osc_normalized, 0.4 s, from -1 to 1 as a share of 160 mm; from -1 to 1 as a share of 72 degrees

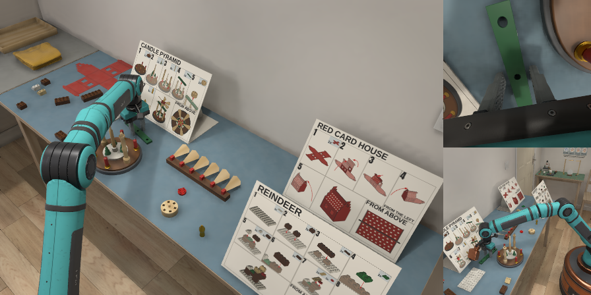R 950 294 14, 0 0 -100, -90 43 0, 38. Base. Camera -66 -524 1081, 68 29 -68, 40 -91 1

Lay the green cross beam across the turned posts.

[-0.004, 0.001, 0.071, 0.000, 0.000, 0.000, 1.00, 0.000, 0.000, 0.000]
